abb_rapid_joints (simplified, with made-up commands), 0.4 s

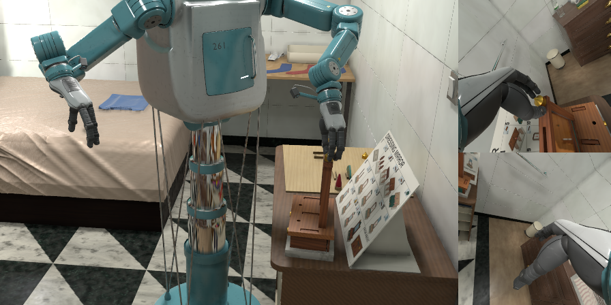R joints -43 33 71 123 76 -84 -22, 189 -540 395, -1 1 -100, 100 -1 -1, 96, tips 15 -12 123, 21 106 124, 4 106 125. L joints 82 17 -107 85 46 -45 63, 519 2 308, 2 -2 -100, -88 47 -3, 29, tips 15 -25 124, 24 -69 125, 7 -69 125. Torso joints 555. Base. Camera 1310 -1065 832, -69 62 -38, 66 75 1
T_ROB_R: MoveAbsJ [-42.7,32.5,71.3,123.1,75.6,-83.6,-21.5], v10, fine, tool0;
T_ROB_R: g_MoveTo 96.0;
T_ROB_R: Set_thumb [15.0,-12.0,123.1];
T_ROB_R: Set_index [21.2,105.7,124.2];
T_ROB_R: Set_middle [4.0,106.3,125.3];
T_ROB_L: MoveAbsJ [81.6,17.1,-107.3,84.9,46.5,-44.7,62.7], v10, fine, tool0;
T_ROB_L: g_MoveTo 29.4;
T_ROB_L: Set_thumb [14.6,-24.8,124.4];
T_ROB_L: Set_index [23.5,-69.2,125.4];
T_ROB_L: Set_middle [6.6,-69.2,125.3];
Set_torso [554.6];
Set_base [0.0,0.0,0.0];

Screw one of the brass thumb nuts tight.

T_ROB_R: MoveAbsJ [-42.8,32.7,71.6,123.2,75.8,-83.7,-21.4], v10, fine, tool0;
T_ROB_R: Set_index [21.2,105.6,124.3];
T_ROB_L: MoveAbsJ [77.6,6.7,-102.2,80.3,38.7,-76.3,97.8], v150, fine, tool0;
T_ROB_L: Set_thumb [14.8,-25.2,124.2];
T_ROB_L: Set_index [23.5,-69.3,125.4];
T_ROB_L: Set_middle [6.5,-68.9,125.2];
Set_torso [552.9];
Set_base [0.1,-0.1,0.0];
